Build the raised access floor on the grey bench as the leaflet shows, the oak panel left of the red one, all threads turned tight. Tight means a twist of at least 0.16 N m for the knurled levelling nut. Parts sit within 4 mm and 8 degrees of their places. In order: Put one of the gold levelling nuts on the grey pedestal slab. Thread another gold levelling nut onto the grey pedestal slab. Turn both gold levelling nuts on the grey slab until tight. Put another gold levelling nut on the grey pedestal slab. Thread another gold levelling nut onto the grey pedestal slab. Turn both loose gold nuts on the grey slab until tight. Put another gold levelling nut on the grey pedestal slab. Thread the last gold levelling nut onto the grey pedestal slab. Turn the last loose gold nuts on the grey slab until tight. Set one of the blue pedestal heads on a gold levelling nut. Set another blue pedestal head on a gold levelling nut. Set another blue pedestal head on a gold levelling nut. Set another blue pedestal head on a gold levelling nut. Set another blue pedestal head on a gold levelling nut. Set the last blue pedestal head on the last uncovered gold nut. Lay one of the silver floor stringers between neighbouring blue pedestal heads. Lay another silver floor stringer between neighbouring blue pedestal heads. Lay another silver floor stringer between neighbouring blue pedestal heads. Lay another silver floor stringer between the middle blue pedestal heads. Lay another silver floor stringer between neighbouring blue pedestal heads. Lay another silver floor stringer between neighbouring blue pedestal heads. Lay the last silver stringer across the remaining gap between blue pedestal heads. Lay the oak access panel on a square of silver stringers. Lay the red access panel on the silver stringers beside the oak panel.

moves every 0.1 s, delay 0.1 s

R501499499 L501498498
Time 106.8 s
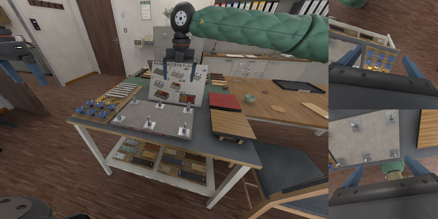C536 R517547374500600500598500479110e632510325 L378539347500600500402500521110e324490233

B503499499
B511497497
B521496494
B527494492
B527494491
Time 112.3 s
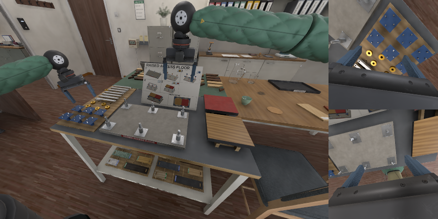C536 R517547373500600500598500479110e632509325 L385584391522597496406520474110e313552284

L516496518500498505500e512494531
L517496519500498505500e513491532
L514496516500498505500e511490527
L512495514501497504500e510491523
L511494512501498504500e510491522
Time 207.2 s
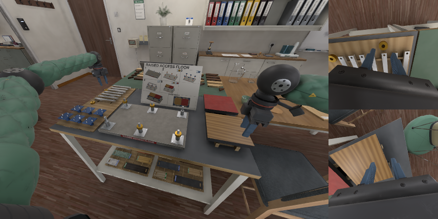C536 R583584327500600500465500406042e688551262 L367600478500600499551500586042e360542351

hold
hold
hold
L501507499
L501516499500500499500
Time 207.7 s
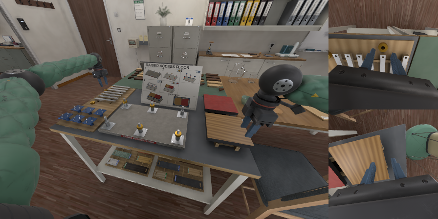C536 R584584327500600500477500403042e689551261 L367602479500600500543500590042e360543351

L501525498
L501525498
L501518498e510510509
L501508498e510505508
hold
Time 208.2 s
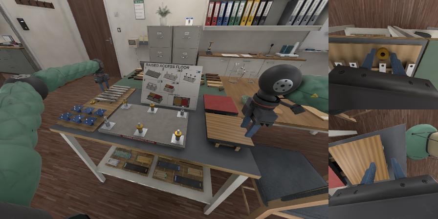C536 R584584327501600500477500403042e689551261 L367613478501600500543500590042e360548351

L501498498
hold
hold
L501498499500500500478
L501498499
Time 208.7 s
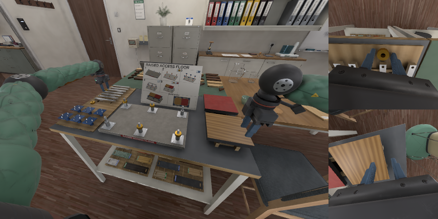C536 R584584327500600500477500403042e689551261 L367614478500600500543500590042e360547351

hold
hold
L500495498
L500484498
L502470498500499500500
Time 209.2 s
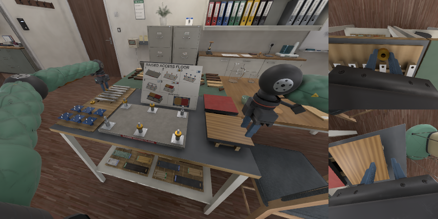C536 R584584327500600500477500403042e689551261 L367613478500600500543500590029e360547351

L508457494500495500500
L515451489500491500500e502482500
L525457481500489500500e496481495
L535469475500488500500
L541479470499488500500
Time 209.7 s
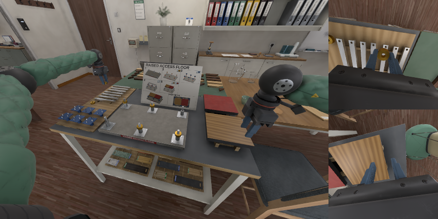C536 R584584327500600500477500403042e689551261 L375593473500600501531499595029e356539348

L544486469499488500500
L546493468499488500500e494497493
L546496468499488499500e496497495
L546497467499488499500e498499498
L546498468499489500500
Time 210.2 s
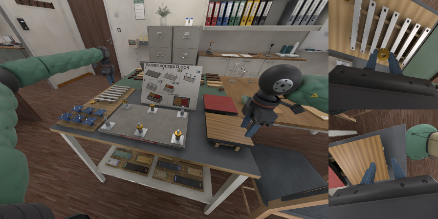C536 R584584327500600500477500403042e689551261 L398589457500600500509500600029e348536340

L548498468500489500500
L547498469500488499500e505498505
L548499469499488499500e507496506
L549498470499488500500e510496509
L550499471500488500500e513497512
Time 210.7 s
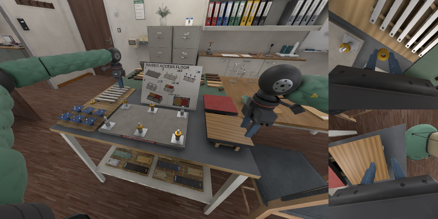C536 R584584328500600500477500403042e689551262 L423589441500600500487500599029e347534339

L549499473500488500500e514498513
L550499473500488499500e517496515
L550498474499488499500
L550498474499488500500
L550498475500488500500
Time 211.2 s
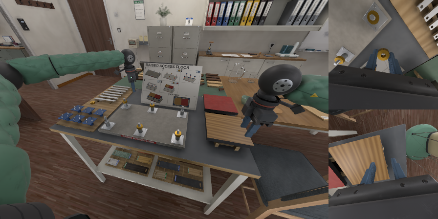C536 R584584328500600500477500403042e688551262 L449589427500600500465500594029e352532343

L549498475500489500500e525493519
L549499474500489500500e526492519
L549498475500488499500e529493520
L549498476500488499500e530495520
L548498476500488500500e531495520
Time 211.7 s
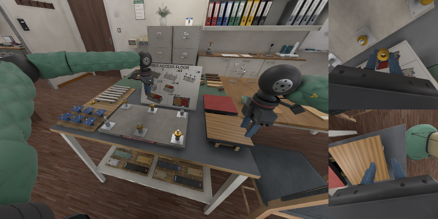C536 R584584328500600500477500403042e688551262 L475589414500600500446500584029e363528352

L548498475500489500500e535495521
L550498474500489499500e536494520
L549499474500488499500e539494520
R499498499 L549499475500488500500e539493519
L548499475500488500500e542495519
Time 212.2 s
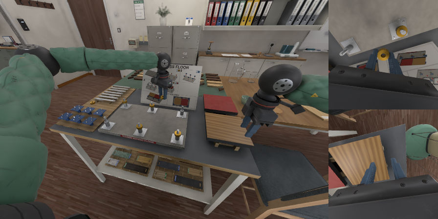C536 R584584328500600500477500403042e688551262 L500589402500600500429500570029e379523361

L549501475500488499500e543497518
L546502476500488499500e543498516
L541505478500488500500e540499514
L532506483500490500500e532501511
L519506489500494499500
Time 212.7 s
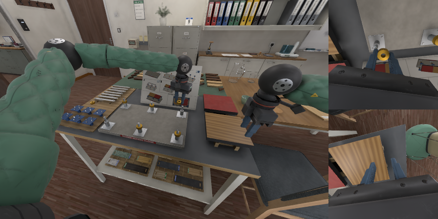C536 R583584327500600500477500403042e688551262 L525591390499600500415499553029e399519368

L507505495
hold
hold
hold
hold
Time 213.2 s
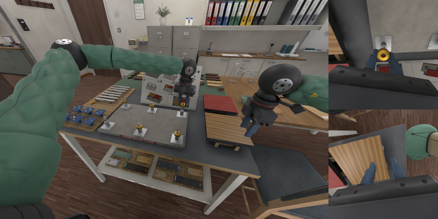C536 R583584327500600500477500403042e688551262 L528593388500600500414500550029e404520370

hold
hold
L497499500
hold
hold
hold
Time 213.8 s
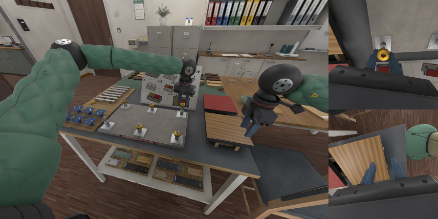C536 R583584327500600500477500403042e688551262 L528593388500600500414500550029e404520370

hold
L499499499
L499500499
L499502499
L499504499
L499504499
L499504499
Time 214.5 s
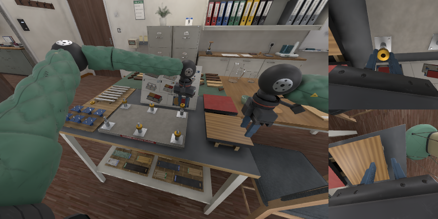C536 R583584327500600500477500403042e688551262 L528595388500600500414500550029e404521370

L499505499
L499505499
L499504499499499500500
L499504499
L499504499500500500500
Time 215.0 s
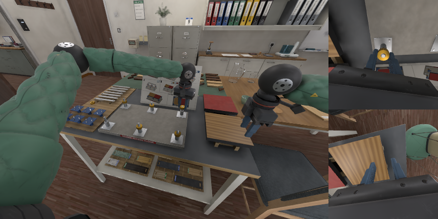C536 R583584327500600500477500403042e688551262 L528598388500600499413500550029e404523371

L499504499
L499504499
L499503499
L499502499
L499501499
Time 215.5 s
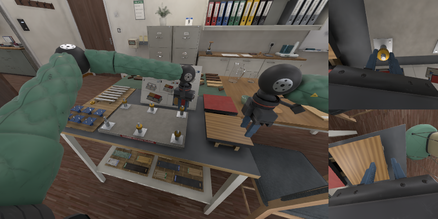C536 R583584327500600500477500403042e688551262 L528601388500600500413500550029e405524371

hold
hold
L499499498500500500513
hold
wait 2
L499495500
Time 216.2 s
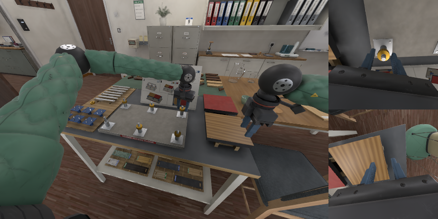C536 R583584327500600500477500403042e688551262 L528601388500600500413500550042e405524371

L499483500e502492499
R498498500500498500500 L494472501500498500500
R494498504500491500500 L477471504500492500500
R489499509500484500500 L458478508500487500500
R485500514500481500500 L446486512500484499500e457500484
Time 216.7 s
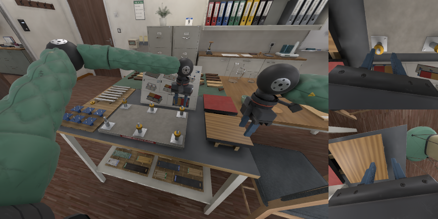C536 R582584329500600500485500401042e687551263 L522591389500600500410500543042e400520369

R483500516500481500500 L444493512500483500500e456501482
R484500516500481500500 L445496512500483500500e459505482
R484500516500480500500 L445497512500483500500e461506481
R484499517501481500500 L445498511500483500500e460507479
R483500516501481499500 L444499511500483500500e461509478
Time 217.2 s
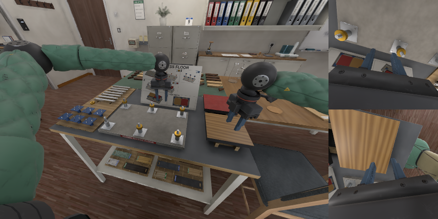C536 R574585338500600500521500402042e682553276 L493589396501600500401501513042e376520358

R483500516500480499500 L442499512500483501500e464510478
R483500517500480500500 L443498513500483501500e466511478
R484500517500481500500 L444498513500483500500e468510477
R484500516500481500500 L445499512500484500500e471509477
R484500516500481500500 L445499511500484501500e472510477
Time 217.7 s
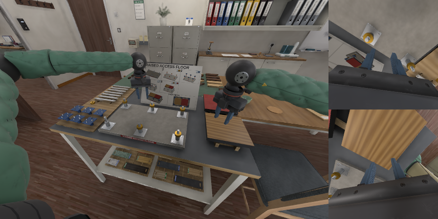C536 R566585347501600500554499416042e676554289 L464589403501600500402501482042e355524343

R485500516500481501500 L445498511500483501500e475511478
R485500516501481501500 L447498512500484500500e477511479
R485500516501481500500 L446498512500484500500e479510479
R485500516500481500500 L446498511500483501500e481509480
R484500516500480500500 L445499511500483501500e483510481
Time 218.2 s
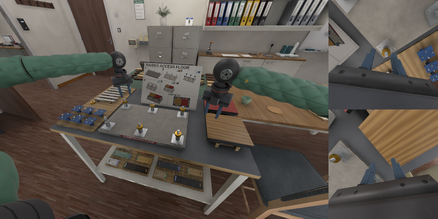C536 R558586356500600500580500440042e669555300 L434589410501600499412500453042e339530329

R485500516500480500500 L446498512501483501500e485511483
R485500516500481500500 L447498512501483501500e487509484
R485500516501481500500 L447497512500484500500e489508486
R485500516501481500500 L444497512500483500500e489508485
R485500516501481500500 L445499511500483501500e492507489
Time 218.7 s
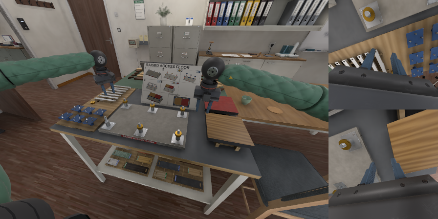C536 R549587365501600500596499473042e661556309 L405588417501600500430500428042e329535317

R485501516500481500500 L446500511500483501500e493507490
R485501516500481501500 L447501512501484500500e495506493
R485501516500480501500 L446505512501483500500e496507495
R485500516501480500500 L449512511500483501500e498506498
R485501516501481500500 L455518509500484501500e499505499
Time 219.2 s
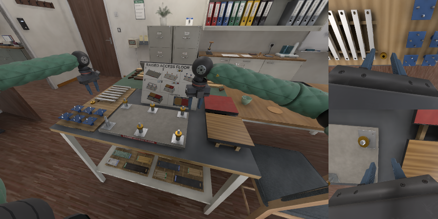C536 R541588375500600500600500509042e653557318 L376591424501600500456500410042e324539308

R486502516500481500500 L469523506501484501500
R486502516500481500500 L484526502501485501500
R486503515501481500500 L495525501500491500500
R486505515501481500500 L499524499500497500500
R488506513500481500500 L501523499
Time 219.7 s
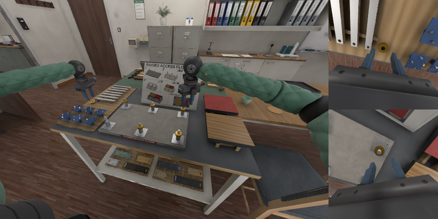C536 R533590384500600500590500543042e644557325 L364605426501600499478500402042e323543306

R491506509500480500500 L501521498
R495504504500480500500 L501515499
R499502500501483500500 L501508499
R500500499501490501500
L501499498
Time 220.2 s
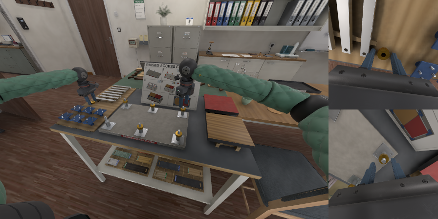C536 R530593387500600500571500571042e639559328 L364614426500600500478500402042e323545306

hold
L501498499
hold
hold
L502497498
L503497498
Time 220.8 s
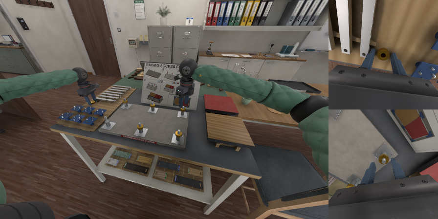C536 R530593388500600500570500571042e640559328 L364614426500600500478500402042e323545306

hold
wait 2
L500497499500500500478
hold
R501499498
R501500499 L500498499
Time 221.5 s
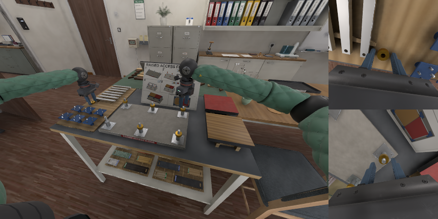C536 R530593388500600500570500571042e640559328 L364614426500600500478500402034e323545307

R502501499
R502501499 L501496499
R501502499 L501484499
R501502499 L502469498e504490506
R501502498 L507456492500497500500
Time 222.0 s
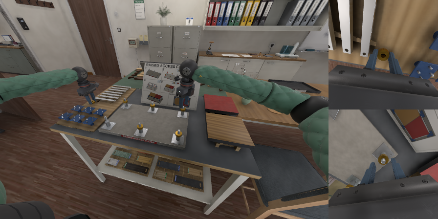C536 R530594388500600500570500571042e640560328 L364612426500600500478500402030e323545306

R502502498500500500500 L514450485500495501500
R501502499 L522459474500494501500
R501502499 L531468466500494500500
R500503499 L535480460500493500500
R501503499 L538487457499493500500
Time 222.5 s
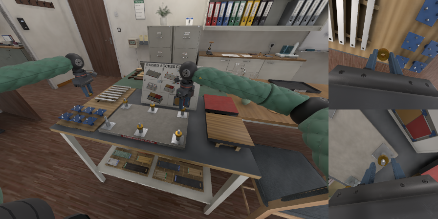C536 R530596388500600500570500571042e640561328 L373591417500600501486501401030e320543301

R501502499 L538493456499494499500
R501502499 L539497456499494499500
R500503499 L539499456500493500500e498499494
R500503499 L540499456500493500500
R501502499 L539498456499494499500
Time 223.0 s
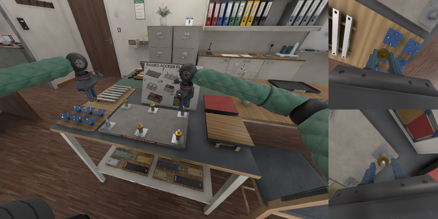C536 R530598388500600500570500571042e640562328 L393588394499600501498501400030e317545294

R501502499 L539500456499494499500
R501503499 L539501456499493500500
R501503498 L539503457499493500500
R501502498 L534505462500494499500
R500501499 L527508469500494499500
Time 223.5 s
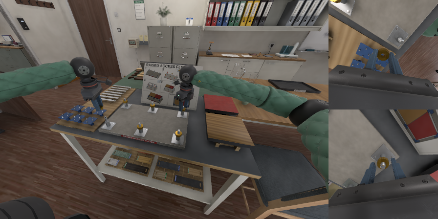C536 R530600388500600500570500571042e640563328 L413589372499600500510501401030e316546293

R500500499 L516508481
R500500499 L508506491
L503502497
R501499499
hold
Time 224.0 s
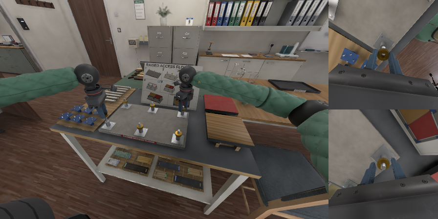C536 R530601388500600500570500571042e640563328 L421593364500600500516500401030e316546293

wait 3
L501499499
hold
L500499498
hold
hold
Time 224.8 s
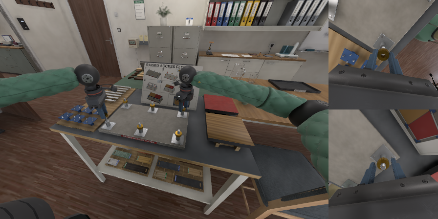C536 R530601388500600500570500571042e640563328 L421593364500600500516500401030e316546293

L501498499
hold
L502499499
L502501499
L501503499
L501503499
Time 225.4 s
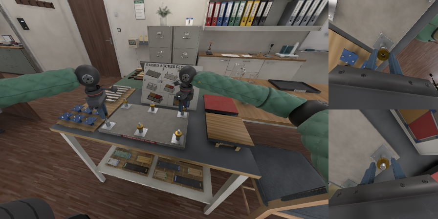C536 R530601388500600500570500571042e640563328 L421594364500600500516500401030e316546293

L501504499
L501504499
L501504499
L501504499
L501504499
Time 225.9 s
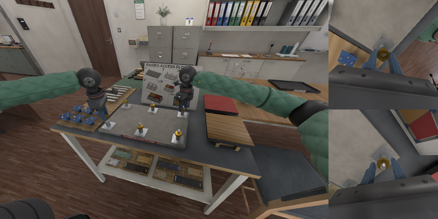C536 R530601388500600500570500571042e640563328 L421597364500600500516500401030e316547293

L501504499
L501504499
L501504499
L501504499
L501502499
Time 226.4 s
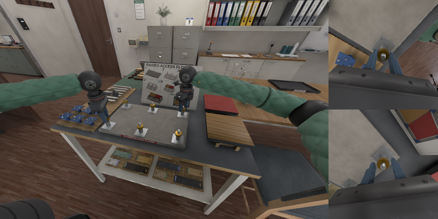C536 R530601388500600500570500571042e640563328 L421600364500600500516500401030e316547293

L501500499
L501499499
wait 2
Re496494503
Re498482503
Re499472502
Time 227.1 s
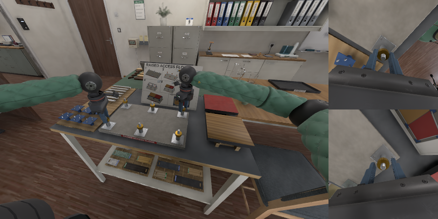C536 R530601388500600500570500571042e640563328 L421601364500600500515500401030e316548293

R500498499500500500500e499460502 Le502499504
Re498462501
Re497472501 Le502495504
Re496473501
hold
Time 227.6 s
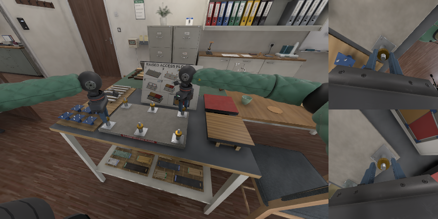C536 R530601388500600500570500571042e641546327 L421601364500600500516500401030e316548293

hold
R501499499
hold
hold
R501499499500506500478 L501499499500505500500
R501499499500515500500e497498502 L501499499500514500500
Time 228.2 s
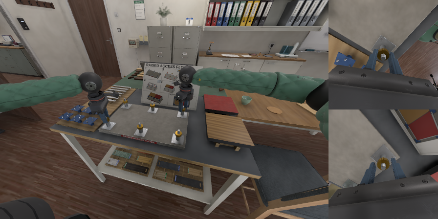C536 R530601388500600500570500571042e641542327 L421601364500600500516500401030e316547293

R501499499500532500500 L501499499500532500500
R501498499500547500500 L501499499500548500500
R501498499500555500500 L501499499500556500500
R501498499500556500500e495495503 L501499499500556500500
R501498499500557500500 L501499499500557500500
